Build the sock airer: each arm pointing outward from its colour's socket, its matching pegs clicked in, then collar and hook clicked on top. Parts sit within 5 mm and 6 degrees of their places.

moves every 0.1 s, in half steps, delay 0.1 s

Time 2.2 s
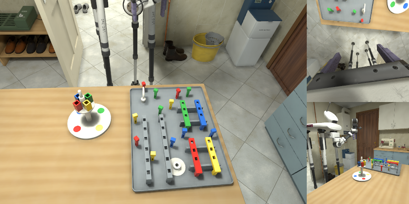C551 R503603440500600501407500462110e561576502

B531539462
B532541460
B532542460
B532541460
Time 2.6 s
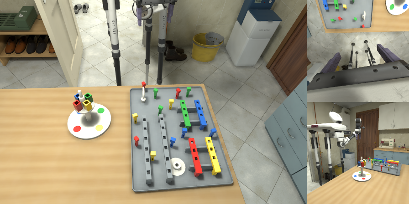C551 R509603430500600501404500473110e572576486

B531540461
B530538463
B527535466
B524531471
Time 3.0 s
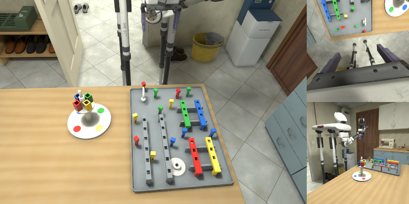C551 R513603420500600501401500483110e583576468

B519526476
B515520481
B510513486
B505507493
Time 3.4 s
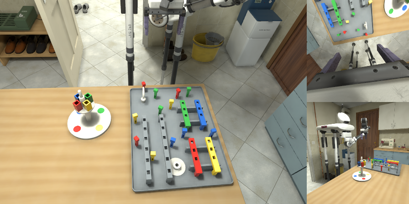C551 R515603414500600501401500490110e589576456

hold
hold
hold
hold
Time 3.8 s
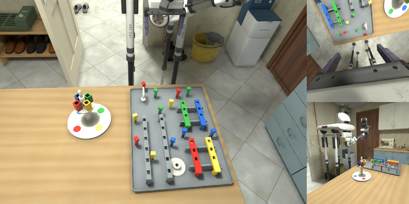C551 R515603413500600501400500491110e589576454

hold
hold
R506504489
R516510477
R529518457
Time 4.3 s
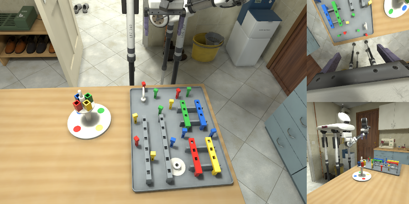C551 R516603413500600501400500491110e589577454

R540526437500500500460
R551532420500500500460e508530483
R558538411500500500460e507532482
R561540408e505532478
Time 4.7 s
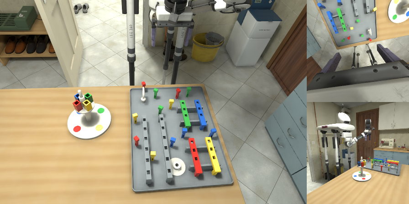C551 R523608401500600501400500491110e591582451

R559542407
R557548410498500499460e498516483
R553558414498500499460e496506489
R548570423498500499469e498516486
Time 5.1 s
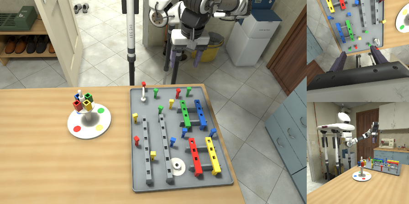C551 R536617382500600502400500491066e591588446

R542582434
R534598448
R525604459
R516600474
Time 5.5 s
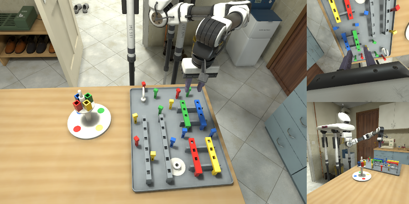C551 R545634368500600502400500491035e591594442

R508590486
R504566495
R501542498
R500522500
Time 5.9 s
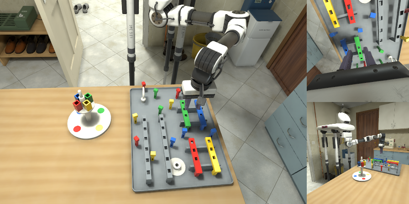C551 R547652365500600502400501491035e593604441

R500510500
R500504500
hold
hold
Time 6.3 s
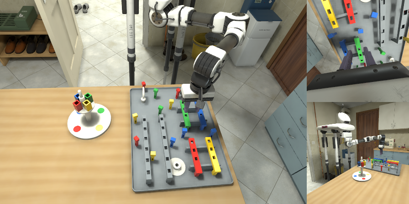C551 R547656365500600501400500491035e594605441

hold
R500508500
R503520500499500502500
R504538498
R504552498497500500500
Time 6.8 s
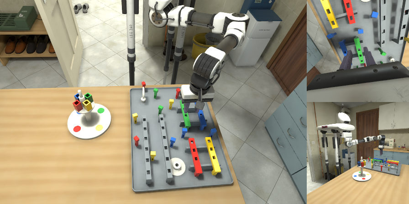C551 R547657365500600501400500491035e594606441

R504560498
R503560500
R500546500
R500528500
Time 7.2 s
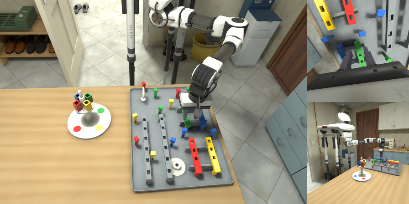C551 R548669364500600500400500491035e595612441

R500514500
R500508500
hold
R500502500
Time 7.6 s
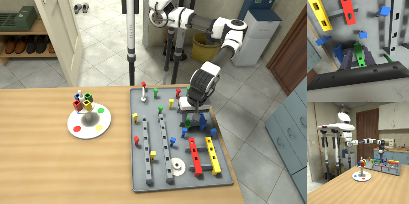C551 R548673364500600500400500491035e595614441

hold
hold
R500512497
R500524497500502500500
R500532497
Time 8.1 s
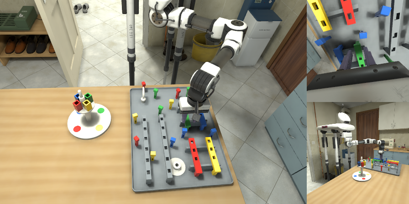C551 R548674364500600500400500491035e595614441

R500530500
R499518502
R500506500
hold
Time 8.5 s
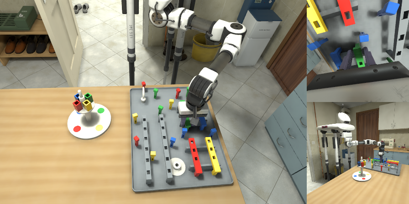C551 R548680364500600500400500492035e595617441

R500500500500500500465
hold
hold
hold
hold
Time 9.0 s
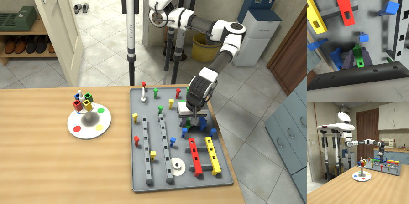C551 R548680364500600500400500492022e595617441

hold
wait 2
R500488500
R498474499
R492450501
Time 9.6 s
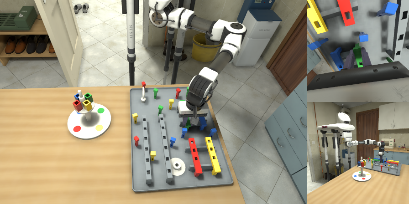C551 R548678364500600500400500492021e595617441

R482432503500504500500
R459420506500510500500
R437420508500516500500
R417428511502522501500
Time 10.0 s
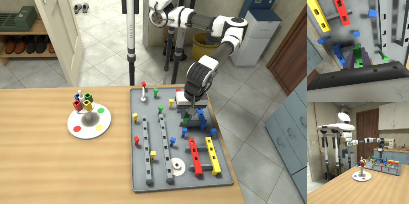C551 R542664365500600499400500496021e594610440

R408440513502524501500
R402452514500524500500
R398462516500524500500
R393466515500524500500
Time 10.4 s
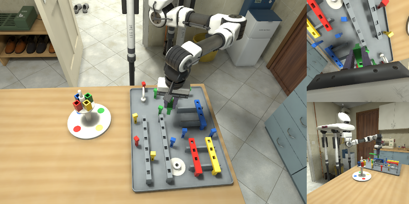C551 R523653367500600500401500513021e587603433

R393470515502526501500
R393470515502526501500
R395470516500524500500
R393470515500524500500
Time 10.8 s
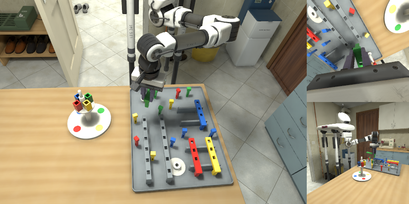C551 R501646371500600500405500531021e577600422

R393470515500524500500
R393470515500524500500
R395470516500524500500
R393470515502524501500
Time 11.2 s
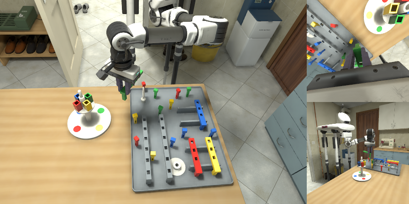C551 R479640374500600500412500547021e561596413

R393470515502524501500
R393472515500522500500
R398476516499520502500
R410490513499514502500
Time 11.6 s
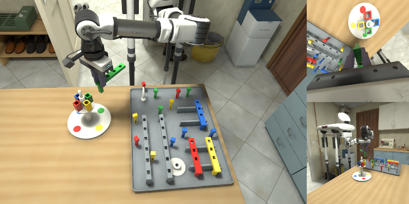C551 R457634377500600501420500561021e543593406

R428506509499508502500
R458518505
R483522502
R499516502
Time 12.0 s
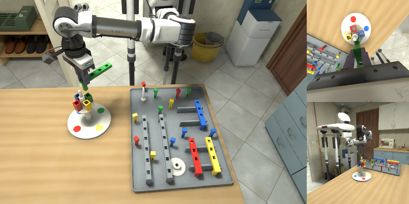C551 R444635378500600500424500565021e530592403

R502508501
R500504500
hold
R500500500
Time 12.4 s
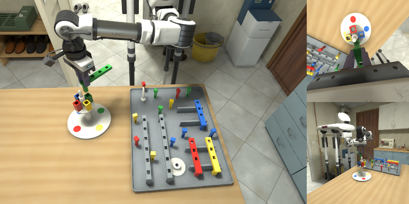C551 R444637379500600500424500565021e530594403

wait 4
R501508498
R502516497
R504522495
R504522495
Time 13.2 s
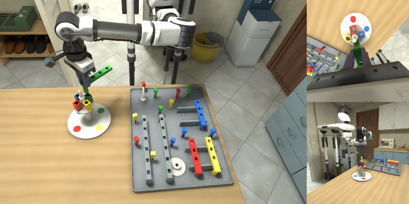C551 R444639378500600500424500565021e531594403

R502526497
R501528498
R500520500
R500508500
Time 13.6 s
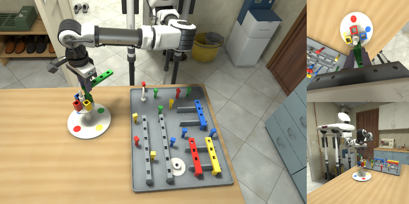C551 R445644378500600500424500565021e531597402

hold
hold
R500516500
R500532500
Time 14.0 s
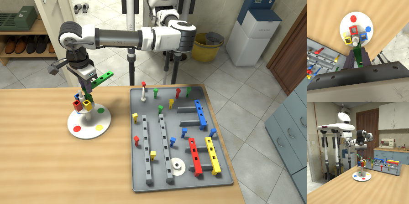C551 R445645378500600500424500565021e532597402

R500536500
R502528501
R502516501
hold
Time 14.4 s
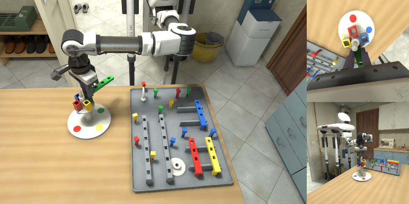C551 R445652378499600500424499565021e532600401

R500504500501500498500
hold
hold
R502504501500500500512
hold
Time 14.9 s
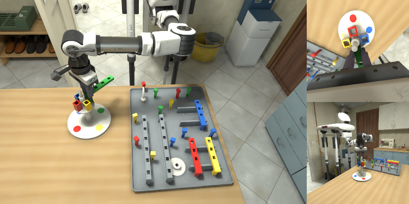C551 R445652378500600500424500565021e532601401

hold
hold
hold
hold
hold
